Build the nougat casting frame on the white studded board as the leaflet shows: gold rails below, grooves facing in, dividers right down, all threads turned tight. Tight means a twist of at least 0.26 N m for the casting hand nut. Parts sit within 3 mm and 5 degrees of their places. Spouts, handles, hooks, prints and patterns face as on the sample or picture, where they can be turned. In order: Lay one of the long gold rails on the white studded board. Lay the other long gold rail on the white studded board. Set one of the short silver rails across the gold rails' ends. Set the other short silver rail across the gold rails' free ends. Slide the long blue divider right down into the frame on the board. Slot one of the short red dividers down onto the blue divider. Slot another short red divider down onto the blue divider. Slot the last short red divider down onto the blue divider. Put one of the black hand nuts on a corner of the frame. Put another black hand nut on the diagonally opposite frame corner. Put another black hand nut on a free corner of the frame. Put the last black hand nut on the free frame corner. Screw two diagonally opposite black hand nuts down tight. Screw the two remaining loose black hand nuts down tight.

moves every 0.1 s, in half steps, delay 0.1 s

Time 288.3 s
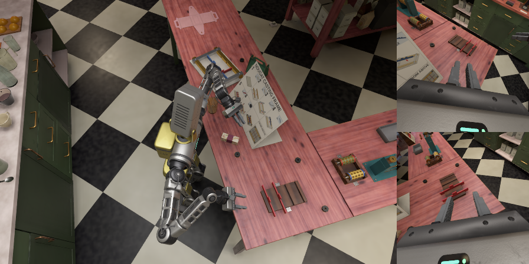C561 R558840325585553495494500400046e456837288 L563822433554553435423500436015e525819535

R497500499 L499500498 B492500455
R496500498 L498500497500502500500 B490501444
B489501440
B490500443
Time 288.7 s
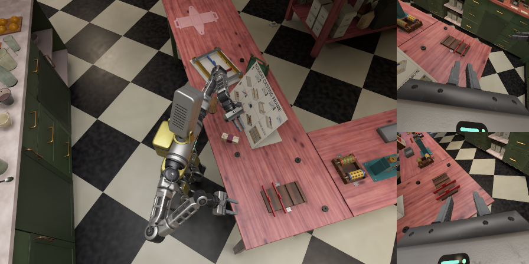C561 R540840315583553483481500402046e432837292 L560822420544553428415500447015e538819526

B492500453
B494500469
L501500501 B497500486
B496500487
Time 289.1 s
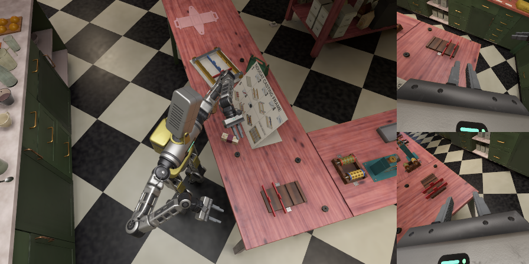C561 R524840308581553473469500405046e417837297 L557822410535553423409500458015e546819519

R503500500 L501500501 B490501473
B483501454
R494498500 B479501442
R494498500 L497498500 B478501439
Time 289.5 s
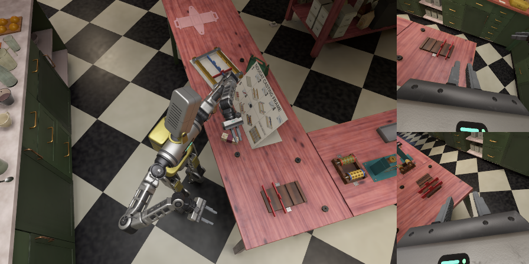C561 R509840305578553466460500409046e398837307 L551822404527553420405500467015e552819512

B480501444
B484501455
B490500472
hold
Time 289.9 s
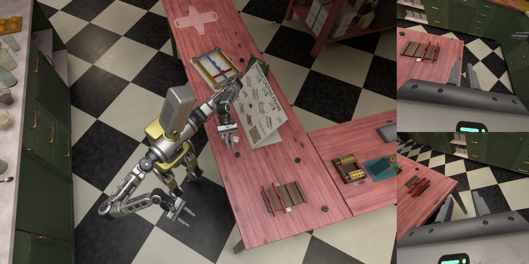C561 R483840304571553454446500416046e376837321 L541822395515553417402500482015e558819503

R505502498 L503502499
hold
hold
hold
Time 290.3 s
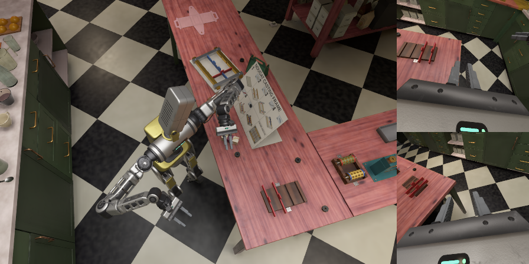C561 R483840304571553454446500416046e377837320 L541822394514553416401500483015e558819503

hold
hold
hold
hold
Le492490507
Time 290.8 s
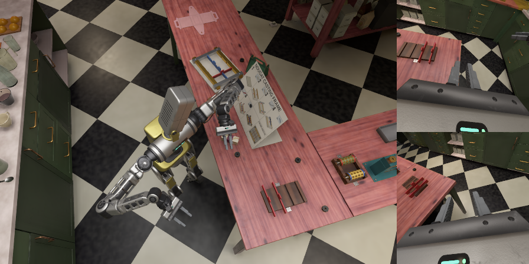C561 R483840304571553454445500416046e377837320 L540822394514553416401500483015e558819503

Le487484511
Le487484511
Le486484508
Le484484512
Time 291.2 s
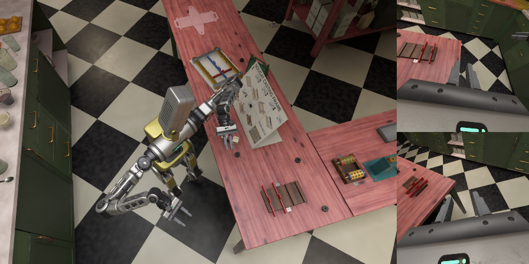C561 R483840304571553454445500416046e377837321 L540822394514553416401500483015e555816505

Le484484512
Le482480511
Le480478512
Le477476512
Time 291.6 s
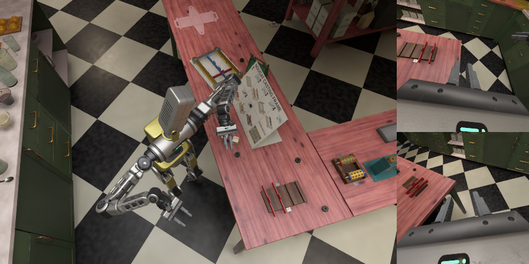C561 R483840304571553454445500416046e377837321 L540822394514553416401500483015e551812508

Le474474513
Le470470513
Le464466514
Le461464512
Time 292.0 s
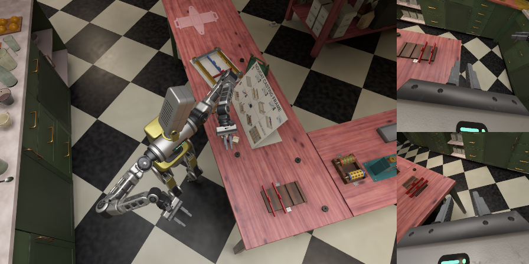C561 R483840304571553454445500416046e377837321 L540822394514553416401500483015e545805510

hold
hold
hold
L511510501498504499500
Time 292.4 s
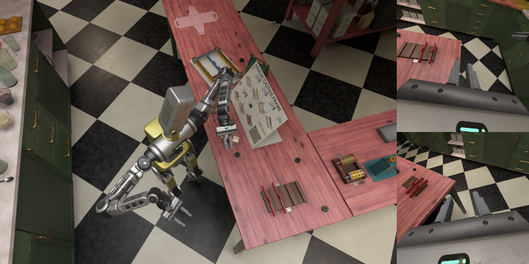C561 R483840304571553454445500416046e377837320 L540822394514553416401500483015e542803511

L524518502496508500505
L545532502491512500500
L556540502489516499503e557638498
L547538499492514498500e561664473
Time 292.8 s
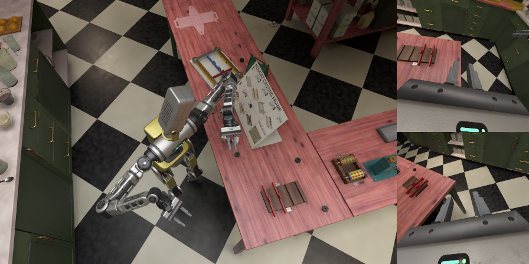C561 R483840304571553454446500416046e377837321 L549828395507548413400499492023e551823512

L532530495497510498500e552648453
L530526496497506501500
L529524498496506500500
L533526498496506500503
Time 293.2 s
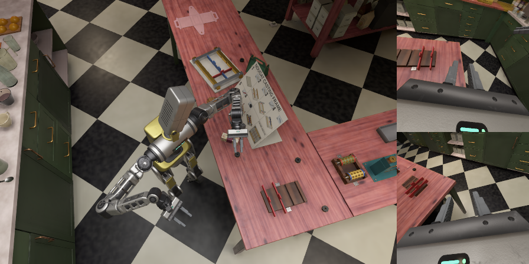C561 R483840304571553454445500416046e377837321 L556834394501545411400500498023e558849503

L549536491496508500500
L565550482496510500500
L575558473497508501500
L577558470500504500503
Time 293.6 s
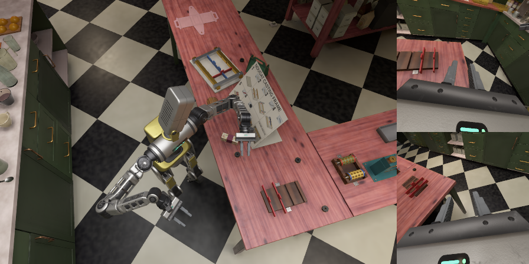C561 R483840304571553454445500416046e377837321 L569844391495542409400499505026e557860500

L576556463501500498500
L573554456503496499500
L572554449505492498500
L572552446507488499500
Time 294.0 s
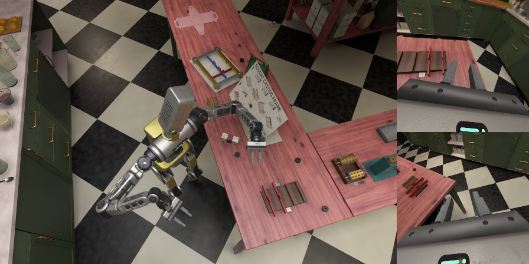C561 R483840304571553454445500416046e377837321 L584856381497544410400500503029e561865489

L570548441510484499500
L568548437512482500500
L568546437512482500500
L568546437512482502500
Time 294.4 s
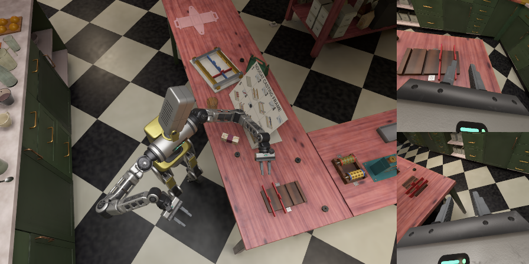C561 R483840304571553454445500416046e377837321 L599867368506551414400500493029e565868473

L568546437512482502500
L568546437511482501500
L561540445509482500500
L552534453509484500500
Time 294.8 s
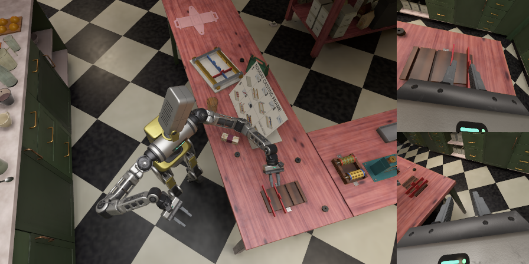C561 R483840304571553454445500416046e377837321 L613877355515559420402499481029e566868456

L538524466507488499500
L525514480504492500500
L515506490
hold
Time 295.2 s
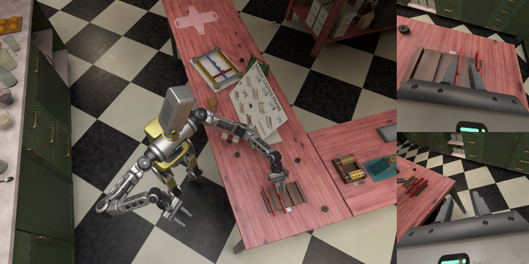C561 R483840304571553454445500416046e377837321 L619881350519562424403500475029e566866448

L503500499
hold
hold
hold
L501510494
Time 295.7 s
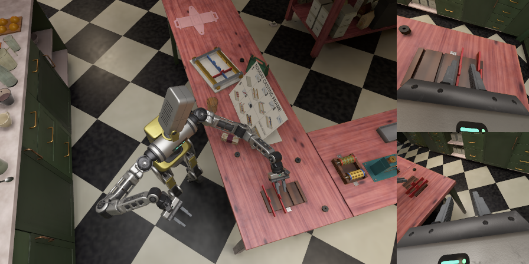C561 R483840304571553454445500416046e377837321 L619881349520562424403500475029e566866448

L503522490
L504536484
L506544481
L505548482
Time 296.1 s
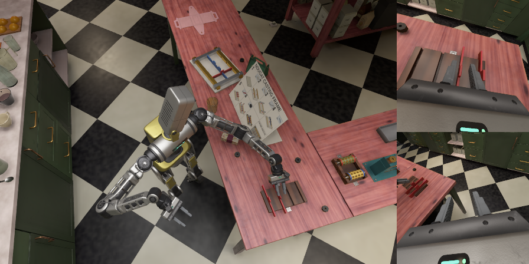C561 R483840304571553454445500416046e377837321 L620888346519562424403500475029e565867444

L504544489
L502534497
L500522500
L500512500
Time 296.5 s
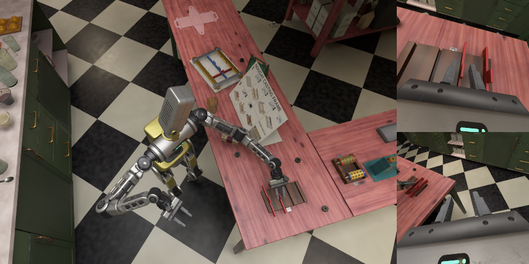C561 R483840304571553454445500416046e377837321 L620896345520562424403500475029e564869442

hold
hold
L500500500500498500471
hold
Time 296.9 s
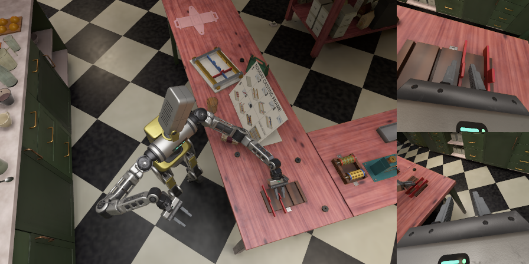C561 R483840304571553454445500416046e377837321 L620896345520561424403500475020e563869442

L500500500500500500500
hold
hold
hold
L500484500e499500497
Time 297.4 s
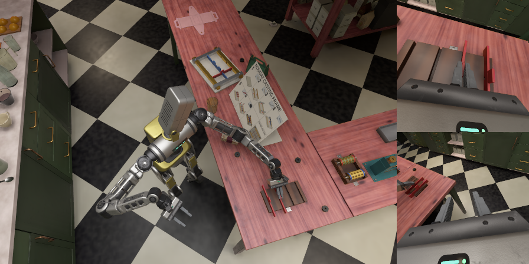C561 R483840304571553454445500416046e377837321 L620897345520561424403500475006e563869442

L499464502
L496440502
L493424505
L477414512
